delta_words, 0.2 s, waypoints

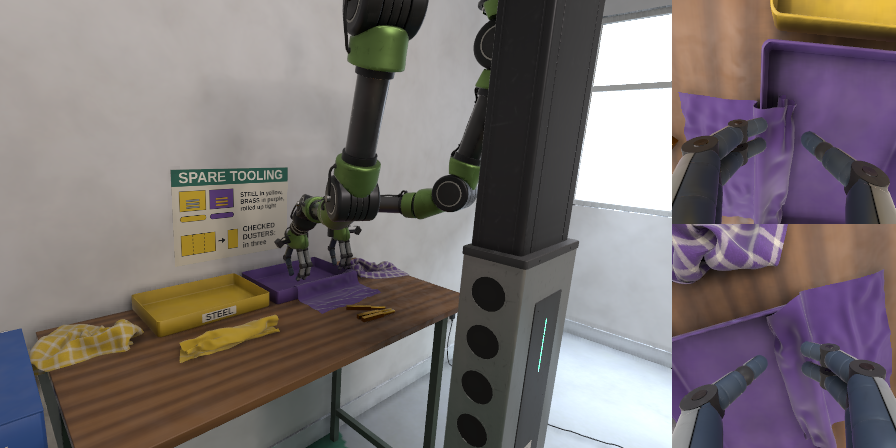R 25 428 1354, 0 100 0, 53 0 -85, 34, tips 0 -26 145, 12 25 147, -12 25 147. L -113 428 1229, 0 100 0, -67 0 75, 35, tips 0 26 145, 12 -25 146, -12 -25 146. Base. Camera 1344, 1 21 98, 100 -4 0

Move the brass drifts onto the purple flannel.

R right 3 up 21 near 2 cw 1 close 11t500505499i500496499m500496499 L left 1 up 20 near 5 open 10t500505500i500495500m500495500 B500500500
